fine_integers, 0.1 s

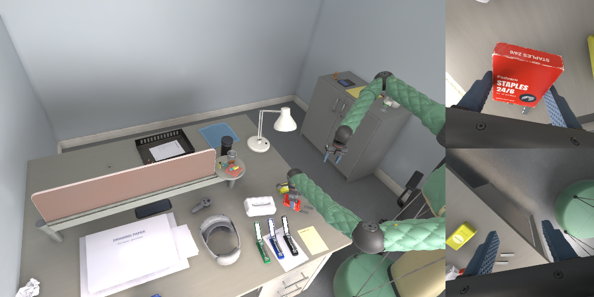R 517 -398 222, 1 0 -100, -100 4 -1, 62. L 740 -185 69, -17 4 -98, -22 -97 0, 70. Base. Camera 1188 807 1345, -1 -74 -68, -100 -5 7
51748,-39791,22195,-21733,22620,-54,6177,73953,-18467,6889,-30879,3506,2703,7007,0,0,0

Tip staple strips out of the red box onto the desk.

51742,-39782,22197,-21726,22612,-53,6177,71927,-17536,8606,-29898,3089,3840,6474,1,-2,2
